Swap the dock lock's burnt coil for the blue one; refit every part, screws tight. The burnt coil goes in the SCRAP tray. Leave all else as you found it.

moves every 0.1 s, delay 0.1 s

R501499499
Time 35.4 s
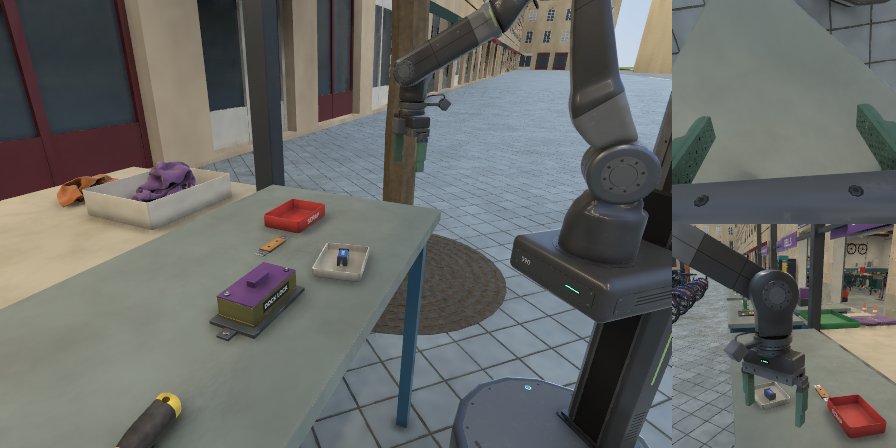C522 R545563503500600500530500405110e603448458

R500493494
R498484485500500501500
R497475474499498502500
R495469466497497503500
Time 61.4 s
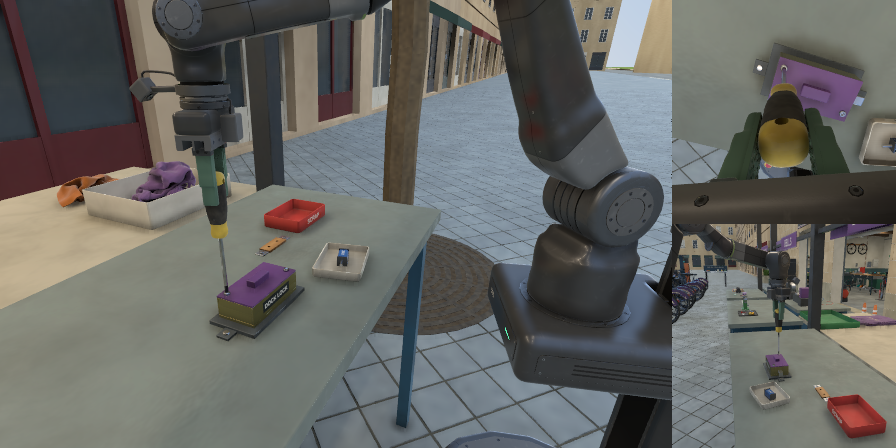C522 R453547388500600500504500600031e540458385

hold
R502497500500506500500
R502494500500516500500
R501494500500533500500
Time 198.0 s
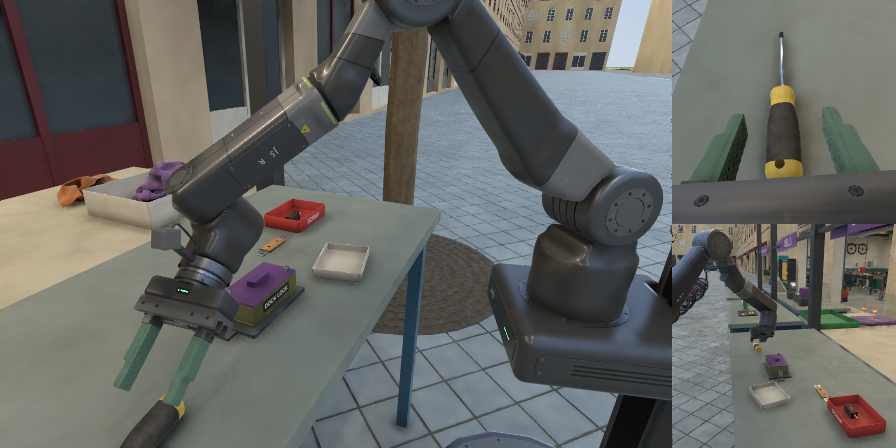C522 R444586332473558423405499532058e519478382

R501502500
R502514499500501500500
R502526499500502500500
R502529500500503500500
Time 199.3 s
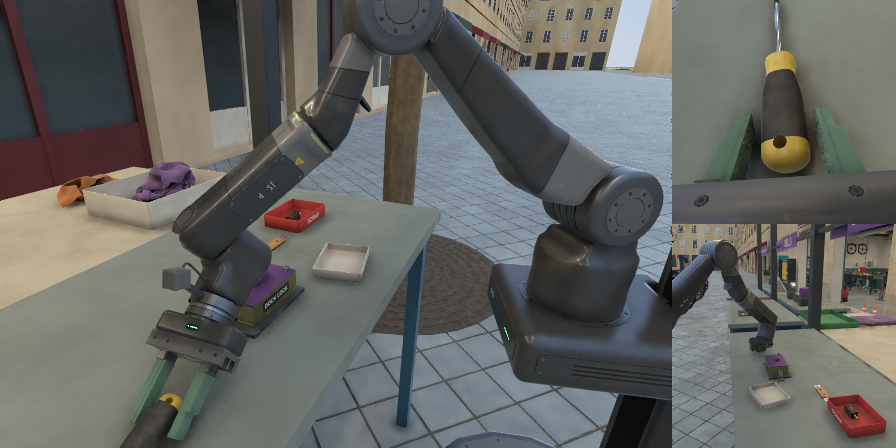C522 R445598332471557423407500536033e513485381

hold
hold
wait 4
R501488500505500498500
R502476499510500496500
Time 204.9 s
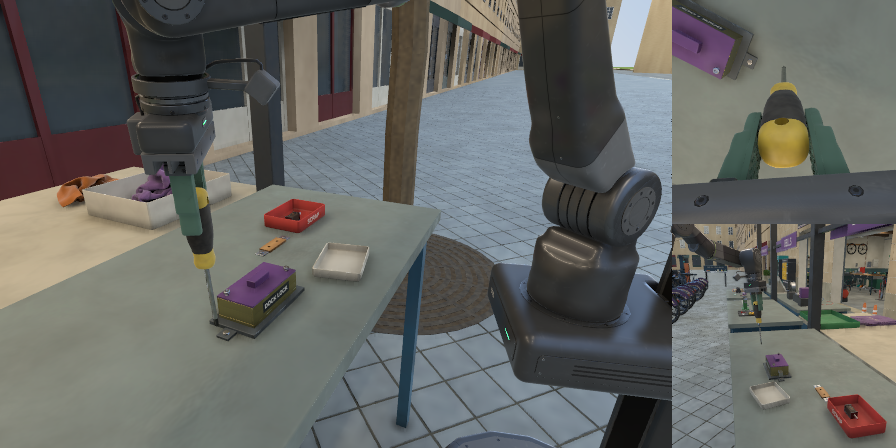C522 R458542358497599513528513405031e546457371

R512491534499451493500
R513491534499451494500
R513491535498451495500
R513491536498452495500
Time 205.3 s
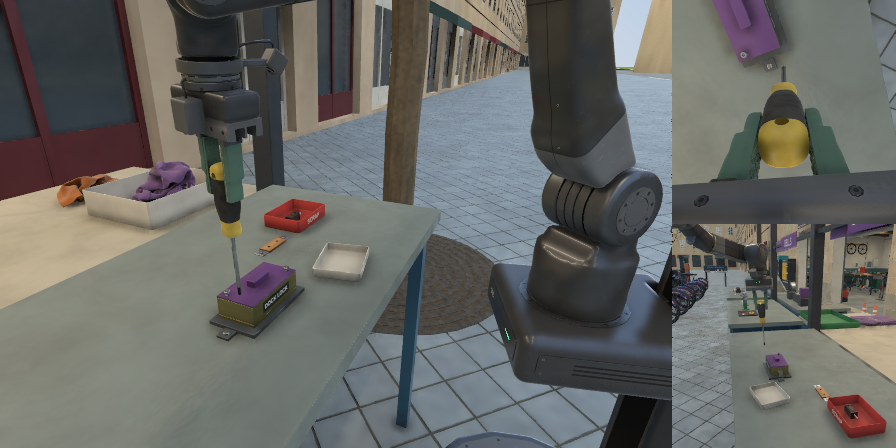C522 R463538373498600508586506449031e552453379

R513493536498452496500
R514494536498451496500
R514493536498451497500
R514494537498451497500
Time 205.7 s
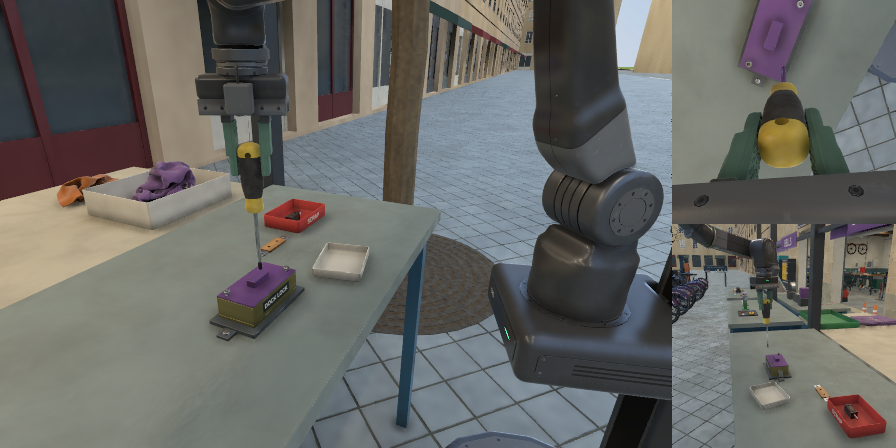C522 R469536389500600504598499520031e557449386

R514496538497451498500
R514499538497452498500
R512503533498460499500
R509507525498471500500
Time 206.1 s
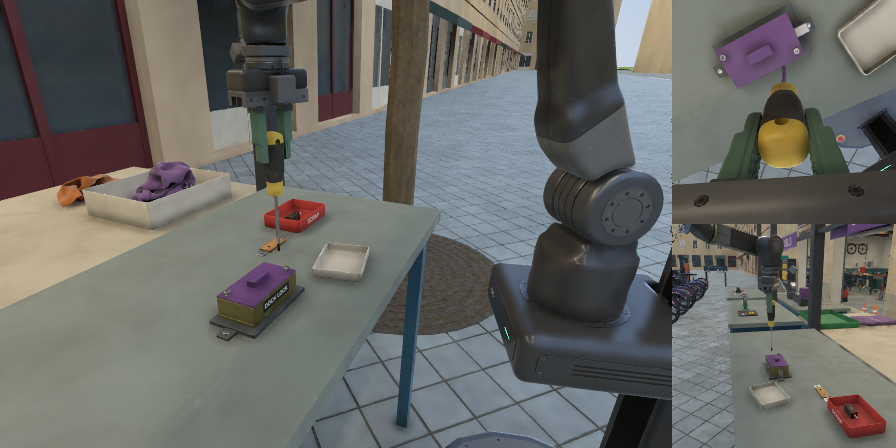C522 R473535403501600500568499574031e560448391

R506506514499484500500
hold
R501499500
hold
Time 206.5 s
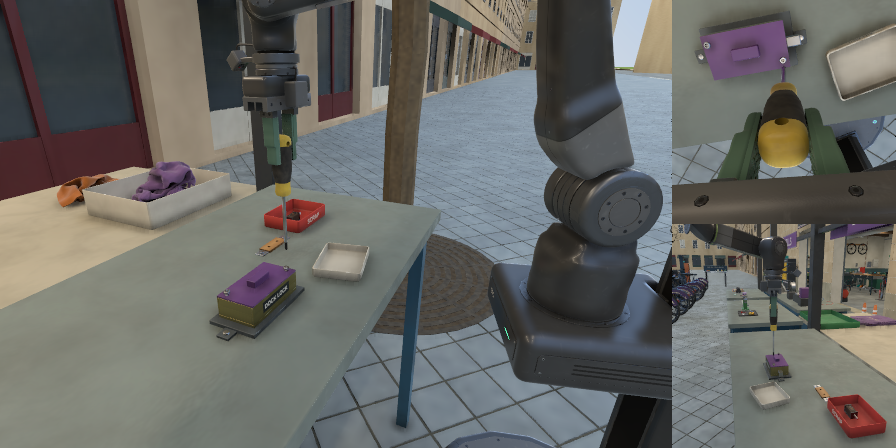C522 R475537408501600499551500586031e561448394

hold
hold
hold
R502499499
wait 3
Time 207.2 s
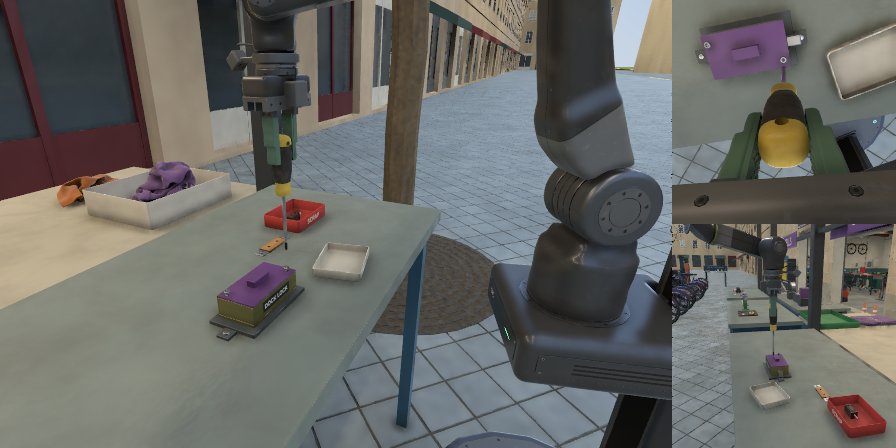C522 R475537408501600499551500586031e561448394

R500509500
R500518500500501500500
R500518500500502500500
R500512500500502501500
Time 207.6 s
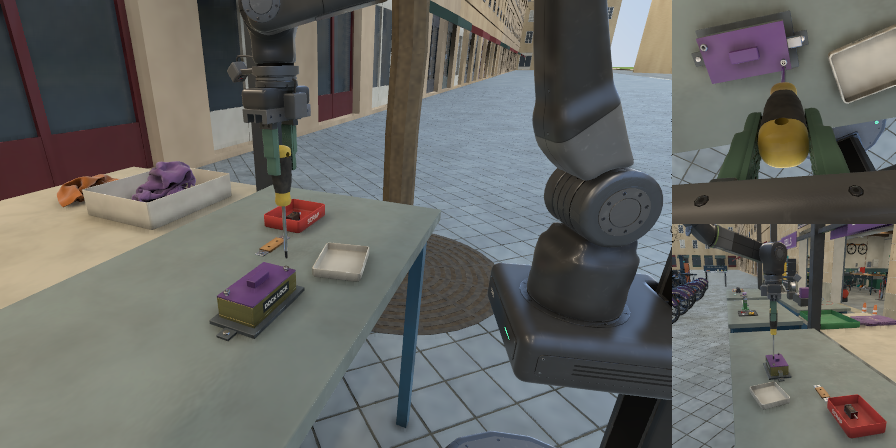C522 R475543408502600499553500585031e558449394

R501508500
R502505500500501500500
R501504500500502500500
R501504500500505500500
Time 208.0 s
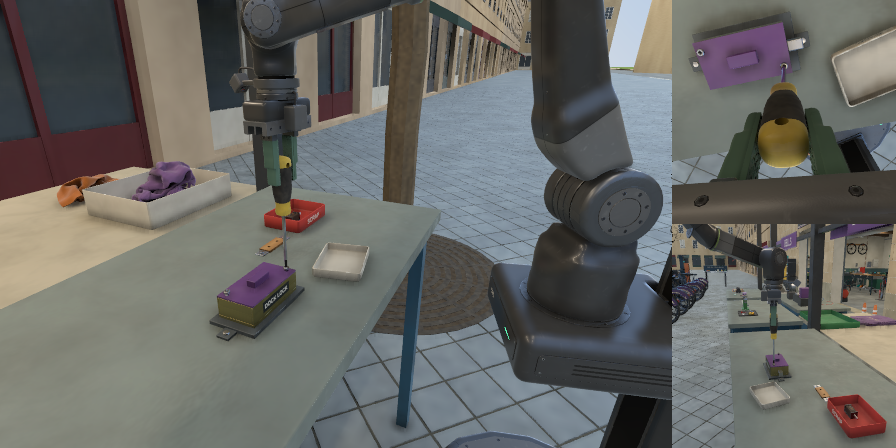C522 R475546408501600499555500584031e557449394

R501502500500514500500
R501502500500521500500
R501501500500516500500
hold
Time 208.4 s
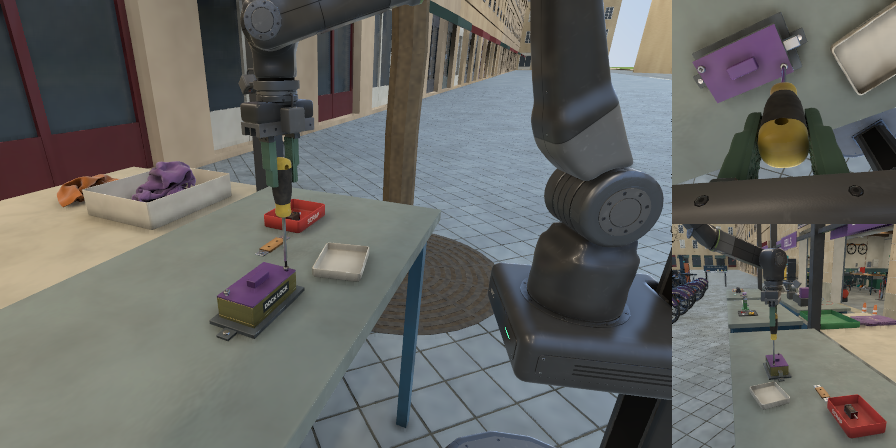C522 R475547408501600499572500569031e557449394

hold
R501501499500524500500
R500501499500549500500
R500501500500558500500
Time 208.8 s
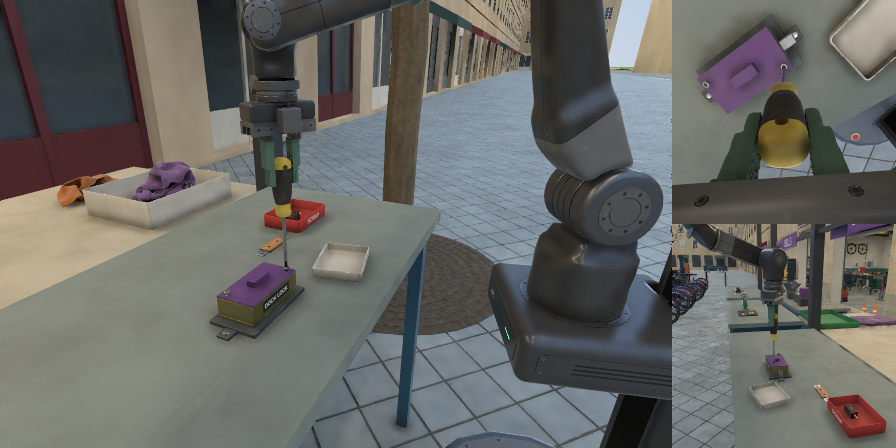C522 R475547408501600499592500539031e557449394

R500501500500558500500
R500501500500558500500
R500501500500558500500
R500501501500558500500
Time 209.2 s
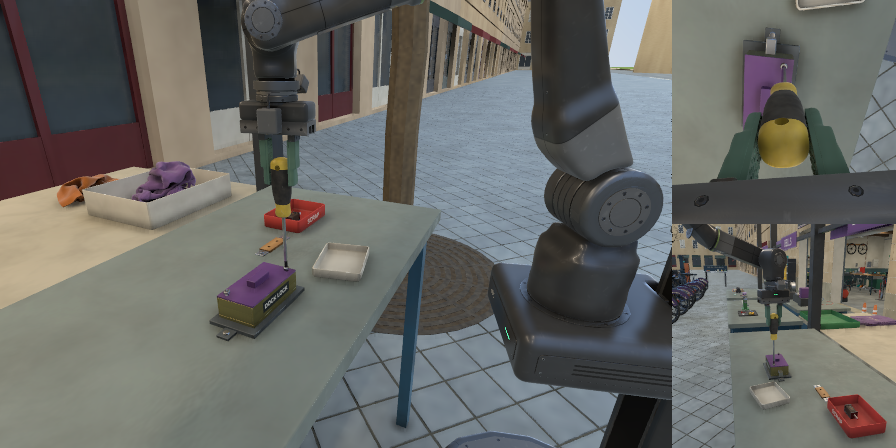C522 R474547408499600499589500455031e557449394

R500501501500559501500
R501501501500559501500
R501501501500558501500
R500501501500558500500
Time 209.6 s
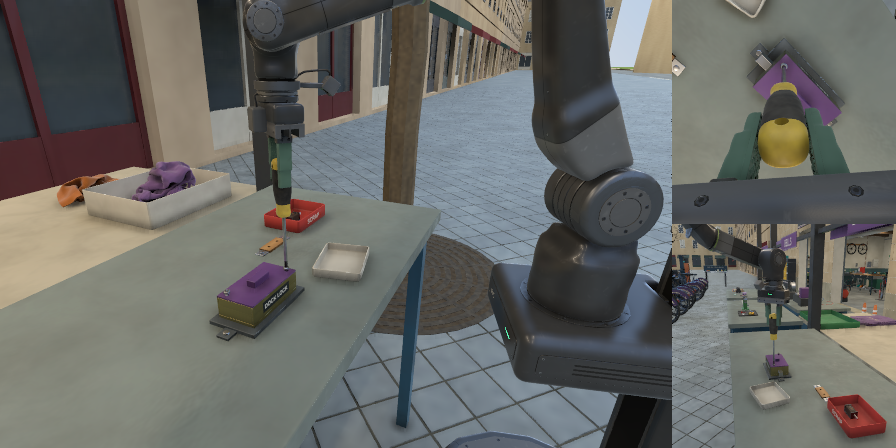C522 R474547408498600500522500403031e558449394

R500501501500559500500
R501501501500559501500
R502501501500558501500
R502501501500558501500
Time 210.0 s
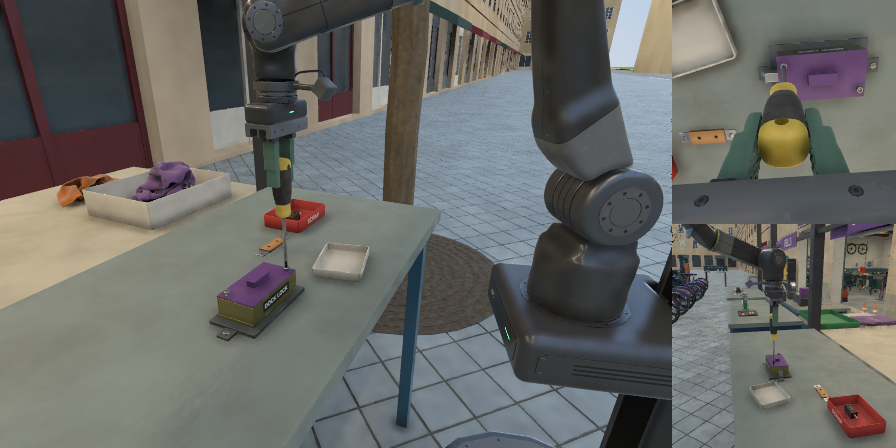C522 R474547409499600501439500420031e557449393

R502501501500558500500
R502501501500558500500
R502501501500559500500
R502501500500559500500
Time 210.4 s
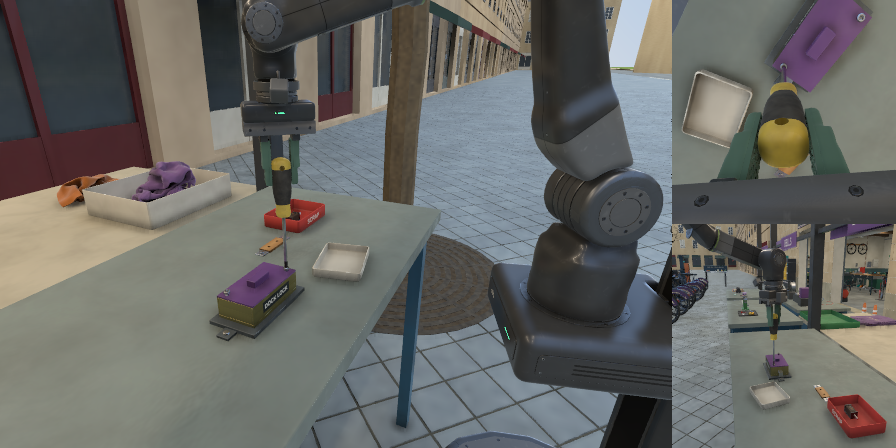C522 R474547409500600502401500484031e557449393

R502501500500558500500
R502501500500558500500
R502501500500559500500
R502501499500559500500
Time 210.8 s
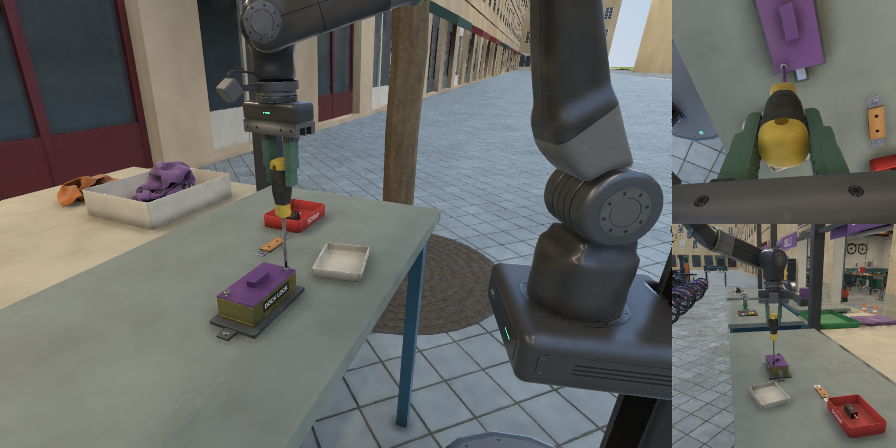C522 R475547409501600501425500566031e557449394

R502501499500554500500
R502501499500534500500
R501501500500513500500
R501501500
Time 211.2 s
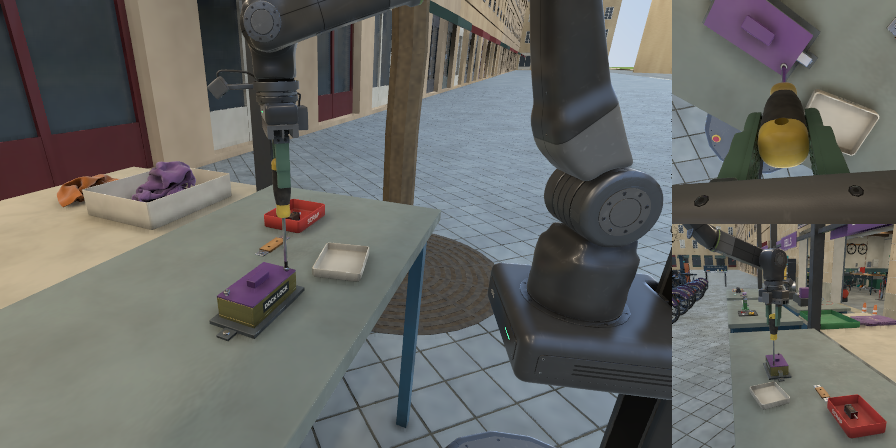C522 R475547408502600500478500598031e557449394

hold
R502501500500499500500
R502498500500493500500
R501495500500484500500
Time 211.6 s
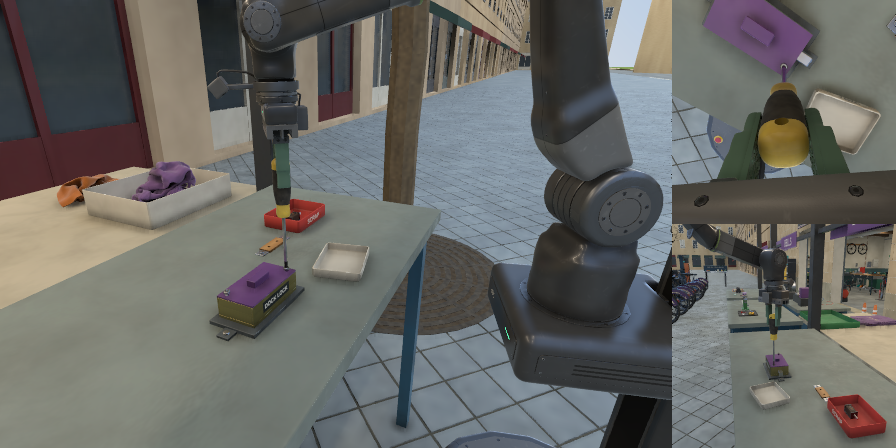C522 R475547408502600500477500597031e557449394

R501494500500468500500
R501497501500452500500
R501499501500445500500
R500499501500444500500
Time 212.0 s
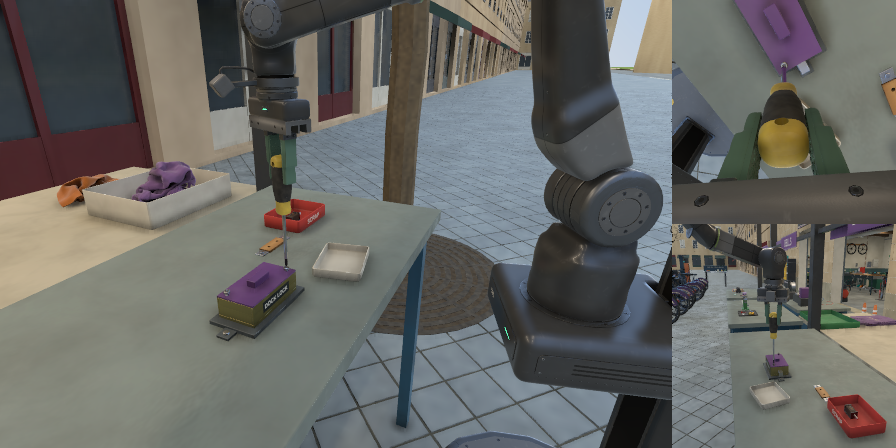C522 R475546409501600501429500570031e557449393

R500499501500444500500
R500499500500443500500
R500499500500443500500
R500499500500444500500
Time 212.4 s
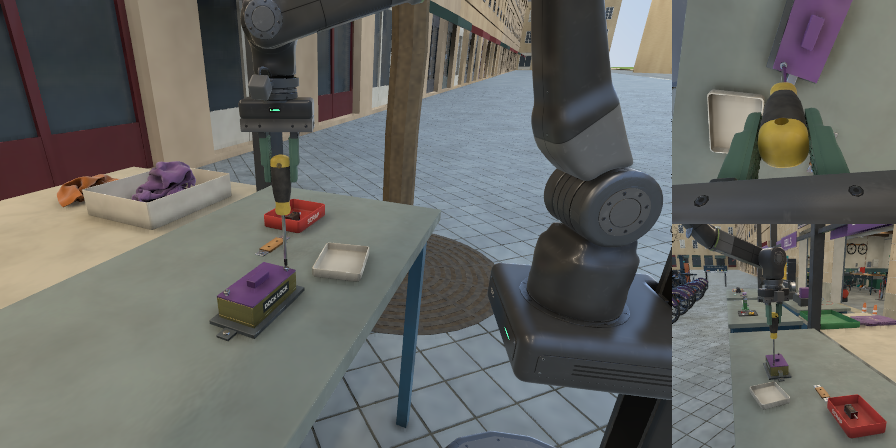C522 R474546409500600502402500481031e558449393

R501499500500444500500
R501499500500443500500
R501499499500443500500
R500499499500444500500
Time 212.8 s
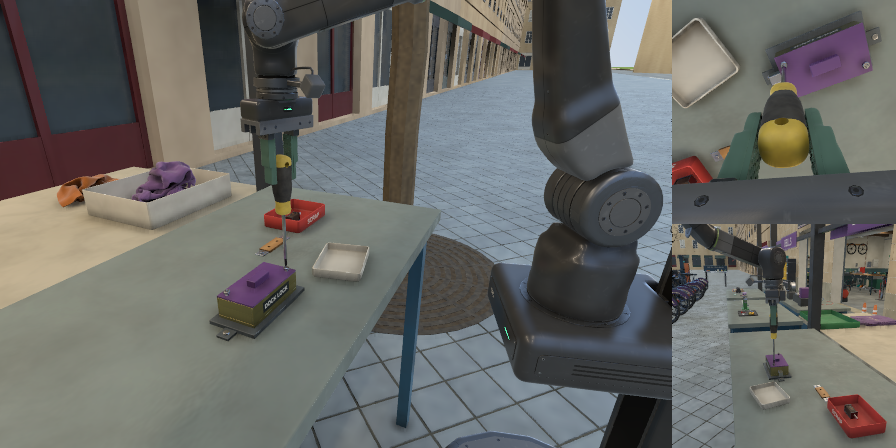C522 R474546409499600501441500419031e558449393

R501499499500444500500
R501499499500443500500
R501499499500443500500
R501499499500444500500
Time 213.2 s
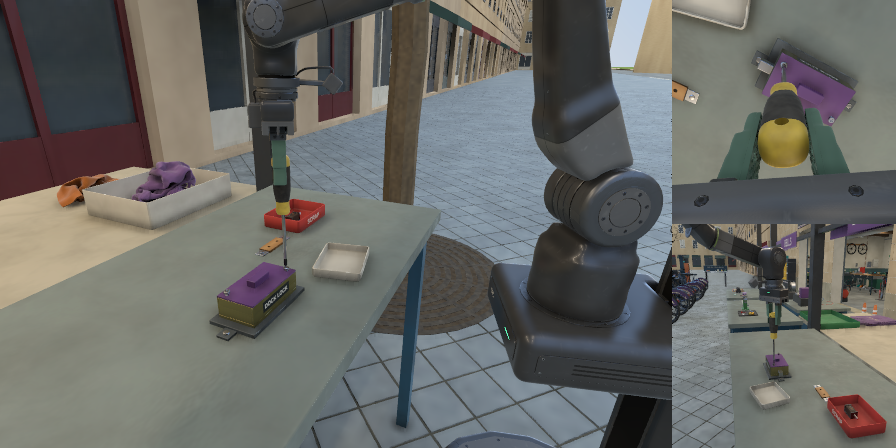C522 R474545408498600500533500406031e558449394

R502499499500444500500
R502499499500443500500
R502499500500443500500
R502499500500443500500
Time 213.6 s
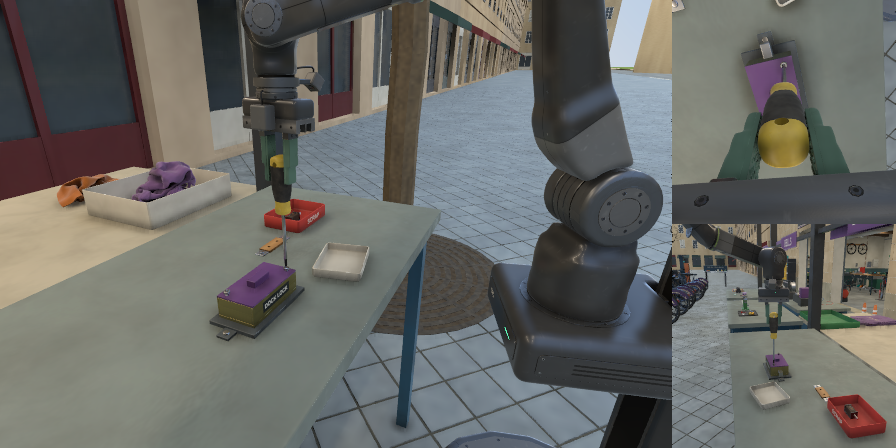C522 R474546408500600498593500464031e558449394

R502500500500443500500
R502501500500448500500
R502503500500470501500
R502504500500494501500
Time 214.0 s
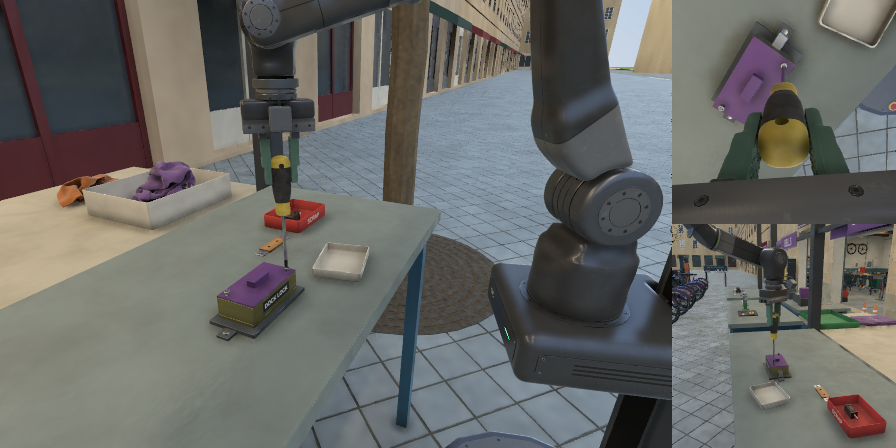C522 R474546408500600498595500531031e557449394

R501502500500512500500
R500501500500525500500
R500501500500539500500
R500501500500550500500
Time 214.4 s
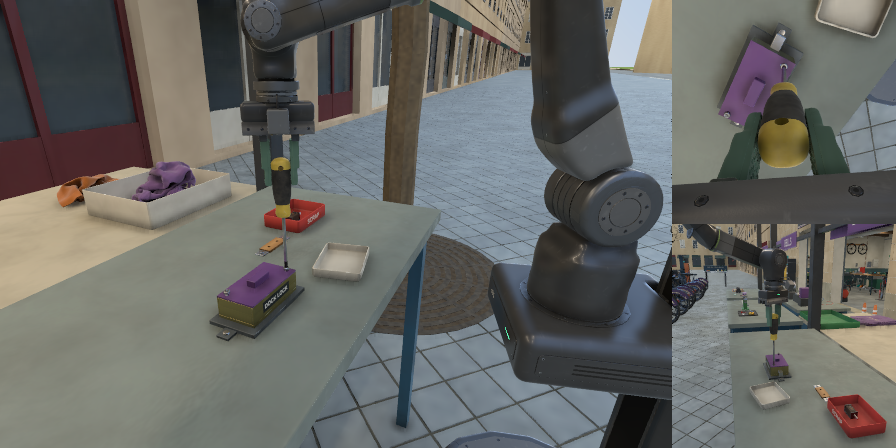C522 R474547408500600499600500497031e557449394

R500501500500555500500
R500501500500556500500
R501501501500556501500
R501501501500556501500
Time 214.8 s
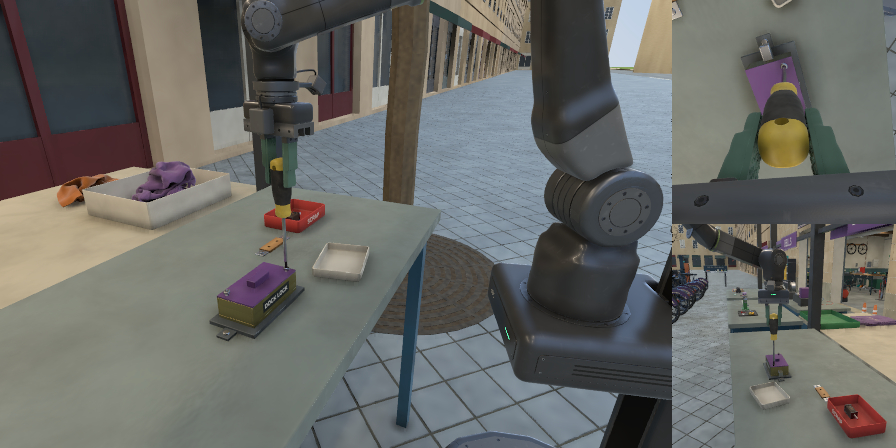C522 R474547408499600499566500425031e557449394

R500501501500556500500
R500501501500556500500
R501501501500557501500
R502501501500557501500
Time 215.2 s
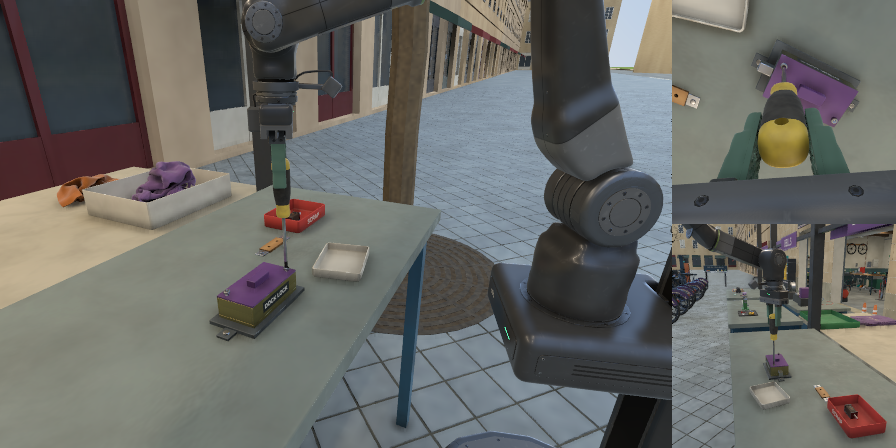C522 R474547408499600501488500401031e557449394

R501501501500556501500
R501501501500556500500
R501501501500556500500
R502501501500556501500
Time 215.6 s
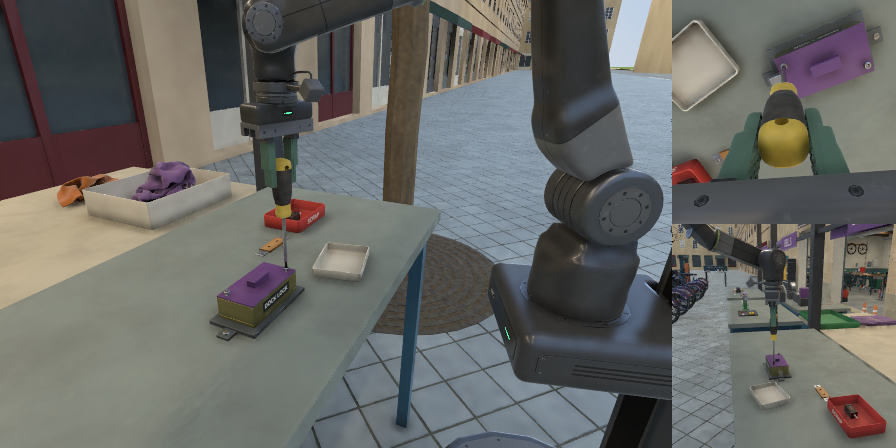C522 R474547409500600502418501443031e557449393

R502501501500556501500
R502501500500557501500
R502501500500557500500
R502501500500556500500
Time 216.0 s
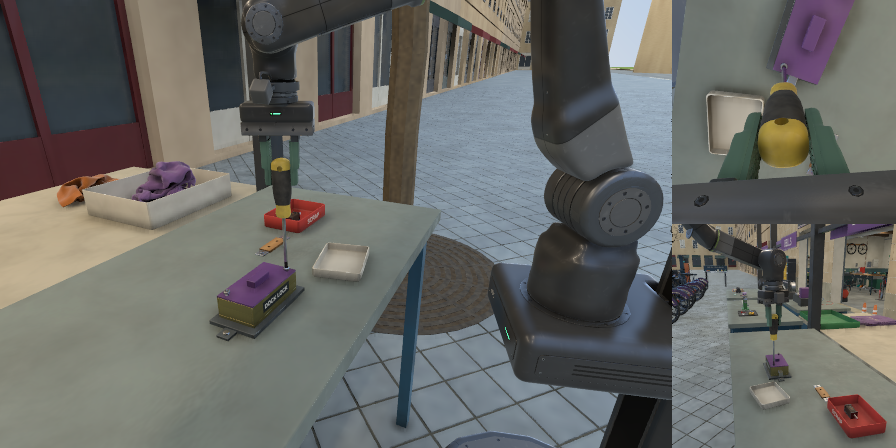C522 R475547409500600502401500512031e557449393

R502501500500556501500
R502501500500556501500
R502501500500556500500
R501501499500553500500
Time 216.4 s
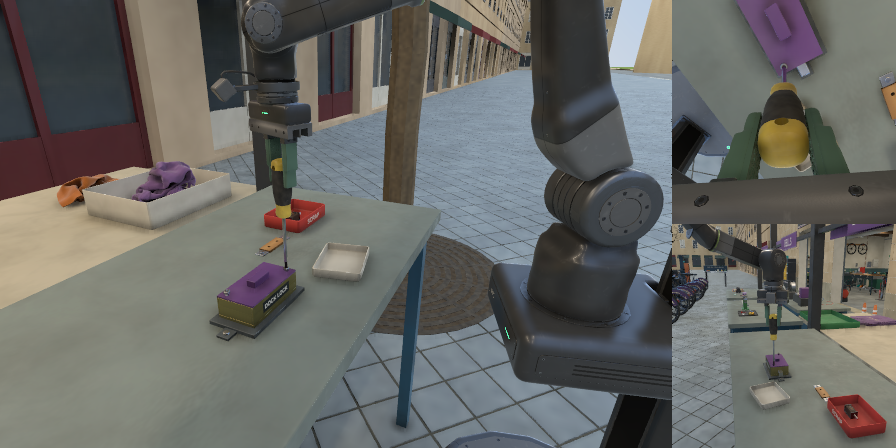C522 R475547409501600501451500587031e557449394

R501501499500534500500
hold
hold
hold
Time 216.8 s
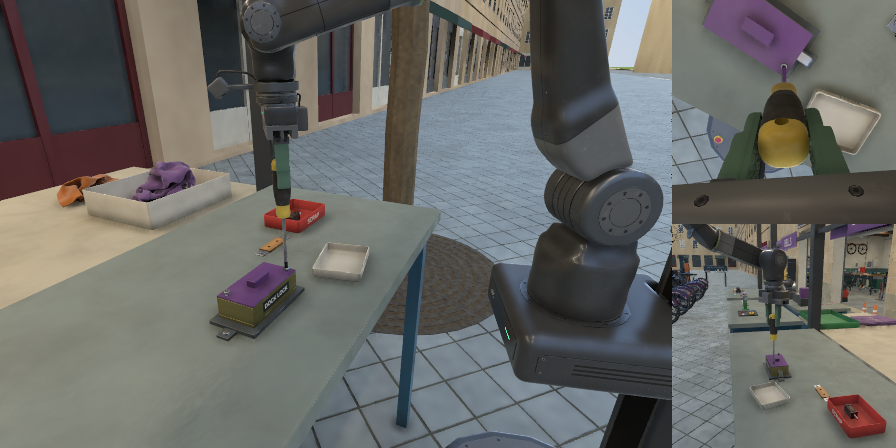C522 R475547408502600500478500598031e557449394

R501498500500494500500
R501495501500485500500
R501494501500468500500
R501497501500452500500
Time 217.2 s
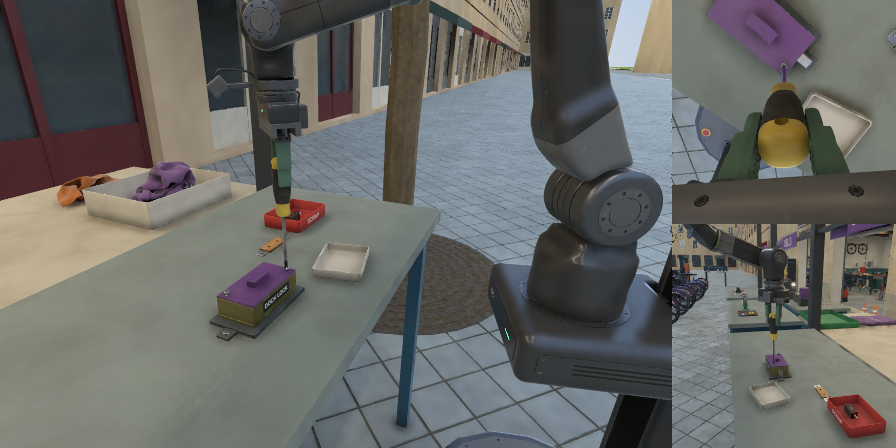C522 R475546409502600501454500589031e557449394

R501499501500445500500
R501499501500443500500
R500499500500443500500
R500499500500444500500
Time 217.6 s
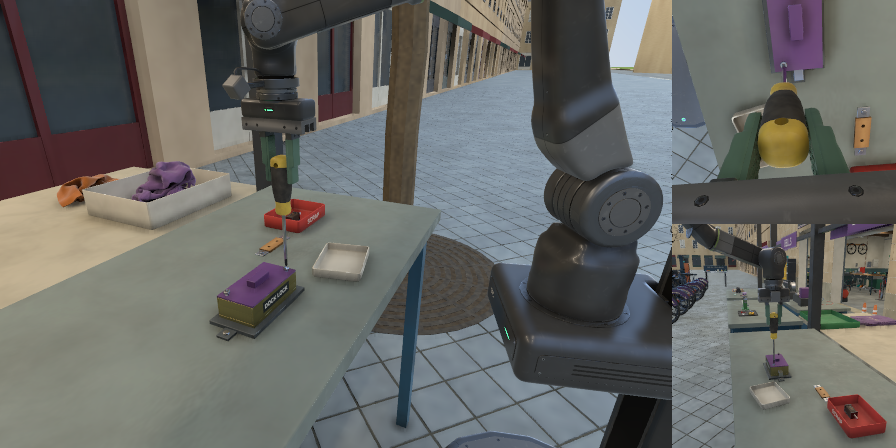C522 R475546409500600502403500524031e558449393

R500499500500444500500
R500499500500443500500
R501499500500443500500
R501499500500444500500
